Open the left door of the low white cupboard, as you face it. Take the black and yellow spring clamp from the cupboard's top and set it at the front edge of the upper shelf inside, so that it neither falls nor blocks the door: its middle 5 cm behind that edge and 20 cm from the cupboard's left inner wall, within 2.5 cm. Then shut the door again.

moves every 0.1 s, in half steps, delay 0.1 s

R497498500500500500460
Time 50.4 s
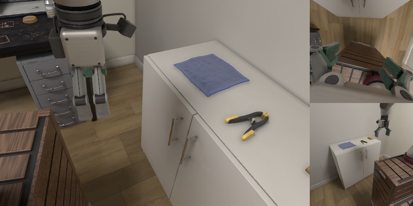C543 R473569329500600501521501402112

R502504503500500500460
R507512510500498500460
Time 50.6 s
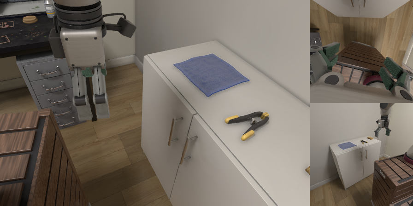C543 R473569329500600501521501402112

R521528522500496500500
R532546536500494500500
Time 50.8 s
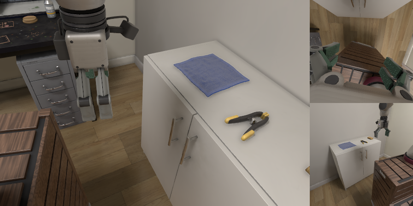C543 R475572331500600500522500403100

R544564549500492500460
R552576556500492500469
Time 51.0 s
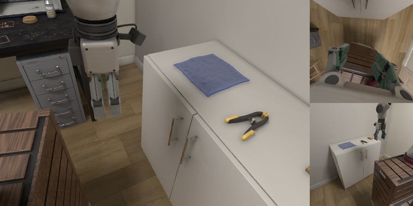C543 R480578336499600500525500403060

R556580559500492500500
R556582559500490500500
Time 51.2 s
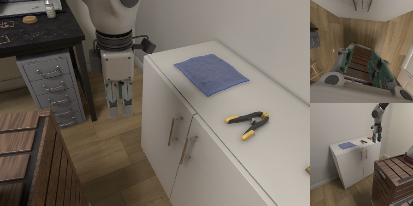C543 R484585341499600500527500404044

R556582559502490499500
R557584560502490499500
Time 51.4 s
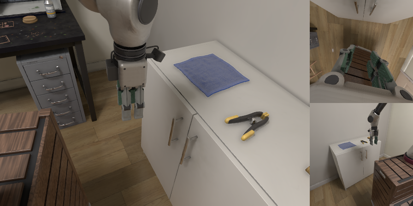C543 R492596348498600499531500405045

R557582560500490497500
R556582559500490497500
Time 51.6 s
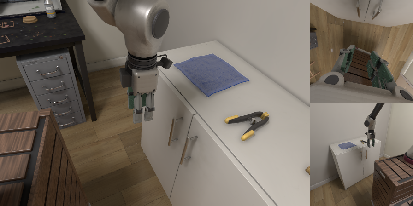C543 R498605354498600499534500406045

R557584557502490499500
R557586557503490498500
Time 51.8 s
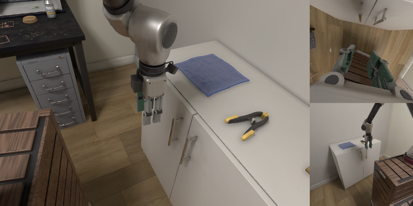C543 R502611359499600499537499407045

R557584557503490498500
R556584556503490498500
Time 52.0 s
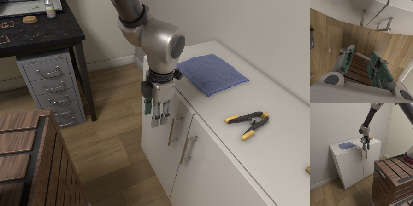C543 R510622366499600499541500409045

R557584550502492499500
R553584544500494497500
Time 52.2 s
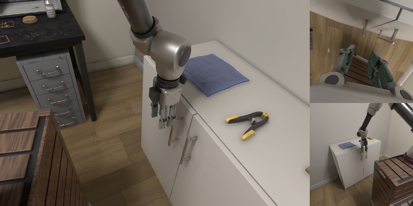C543 R516631371499600499544500410045

R543574533502496496500
R531558523
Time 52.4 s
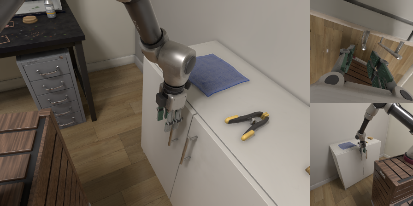C543 R520640375499600499545499411045

R520536511
R511520505
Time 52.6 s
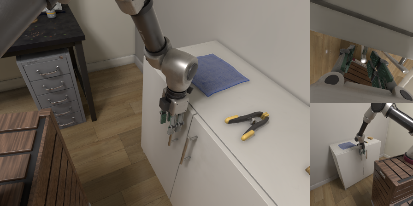C543 R523645377500600500545500411045

R504508502
hold
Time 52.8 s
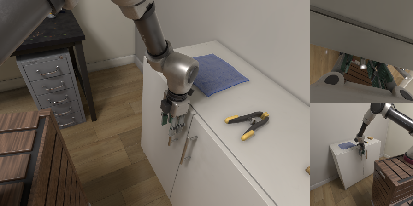C543 R523646377500600500545500411045

hold
R499496498
hold
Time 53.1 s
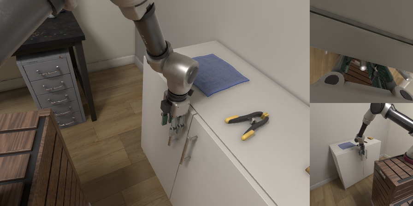C543 R523646377500600500545500411045

hold
R499494498
R498492497
hold
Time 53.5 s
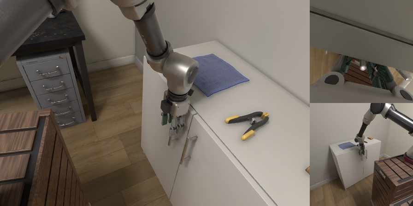C543 R523646377500600500545500411045

R499496498
hold
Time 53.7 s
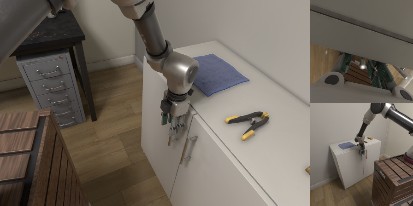C543 R523645377500600500545500411045

R499498498500500500460
R499496498500500500460
R499496498500500500460
hold
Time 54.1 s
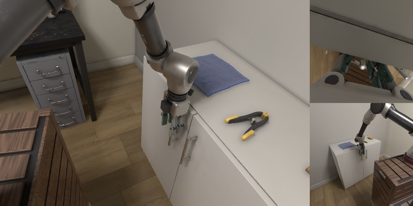C543 R523645377500600500545500411041

R499498498500500500467
hold
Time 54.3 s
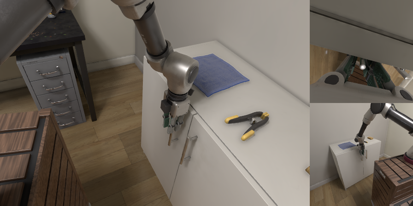C543 R523645377500600500545500411011

hold
R492496496500502500500
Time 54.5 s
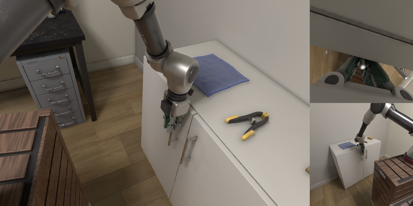C543 R523645377500600500545500411011

R484496492500504500500
R468496486500510500500
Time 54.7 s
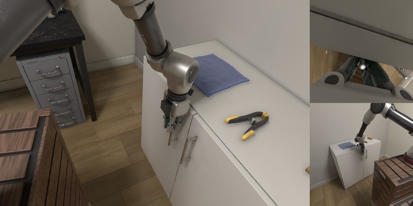C543 R523645377500600500544500410011

R450496481500516500500
R420496476498524501500
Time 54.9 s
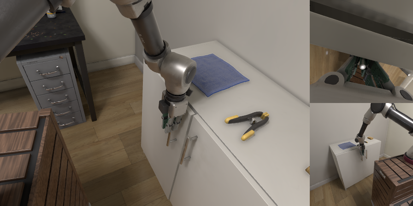C543 R521645376501600500542500409011

R397496475500532503500
R381496481500536503500
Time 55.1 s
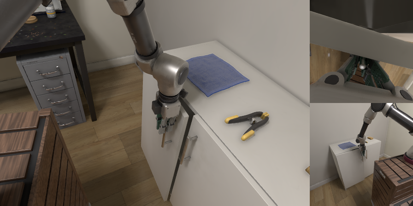C543 R514645374501600500534500406011

R379494487498536501500
R379494495498536501500
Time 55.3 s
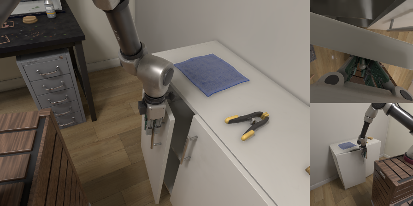C543 R502646372500600500521500402011

R380494503498536501500
R379494512500536500500
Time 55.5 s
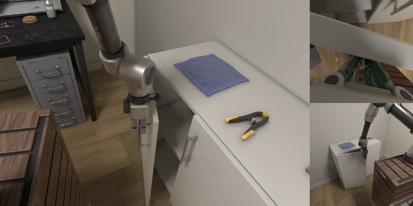C543 R487646372500600500504500400011

R379494519500536500500
R383494528500536500500
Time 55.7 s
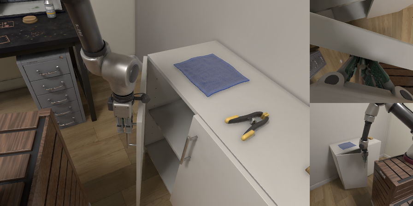C543 R475646374501600500491500400011

R386494536500536500500
R389496544501536502500
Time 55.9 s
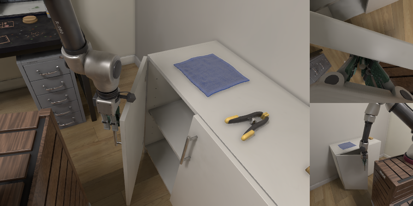C543 R466646376501600500480500402011

R392496551501536502500
R395496559501536502500
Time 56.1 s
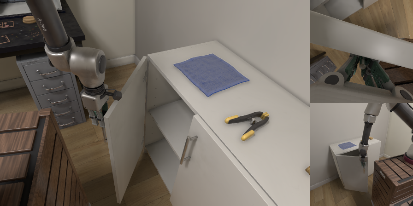C543 R452646382501600500464500407011

R398496567501536502500
R404496575501536502500
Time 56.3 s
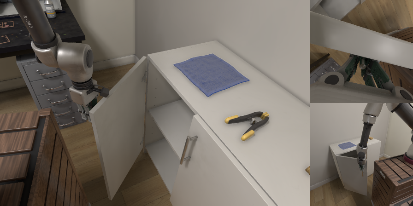C543 R444646386500600499454500411011

R410496580502536499500
R417496587502536499500
